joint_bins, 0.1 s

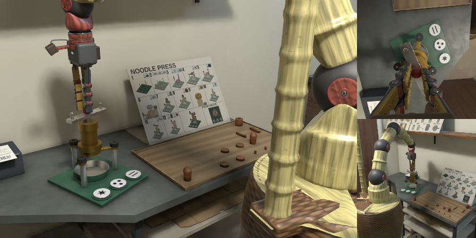R joints -36 26 23 73 0 57 115, 576 396 1041, 0 0 -100, -98 -18 0, 20. Torso joints 264. Base. Camera -429 566 1372, 85 -39 -35, -41 -91 1

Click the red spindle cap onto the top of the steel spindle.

128 128 128 128 128 128 128 0 128 128 128 128
